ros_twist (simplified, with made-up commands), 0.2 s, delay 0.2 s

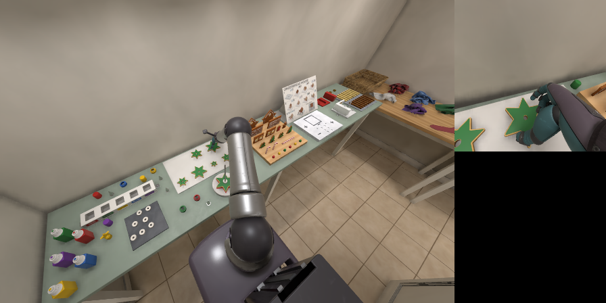R 737 -241 50, 25 27 -93, 75 -67 0, 50, tips 15 2 124, 15 91 125, 6 43 74, -10 40 66, -22 40 59. Base. Camera 9 110 889, 55 -36 -76, -55 -84 0

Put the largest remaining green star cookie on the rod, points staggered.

twist: {linear: {x: 0.000, y: -0.002, z: -0.035}, angular: {x: 0.00, y: 0.00, z: 0.00}}
gripper: {position: 0.050}
thumb: {thumb_x: 0.000, thumb_y: 0.000, thumb_z: 0.000}
index: {index_x: 0.000, index_y: 0.000, index_z: 0.000}
middle: {middle_x: 0.000, middle_y: 0.000, middle_z: 0.000}
ring: {ring_x: 0.000, ring_y: 0.000, ring_z: 0.000}
little: {little_x: 0.000, little_y: 0.000, little_z: 0.000}
cmd_vel: {linear: {x: 0.000, y: 0.000}, angular: {z: 0.00}}
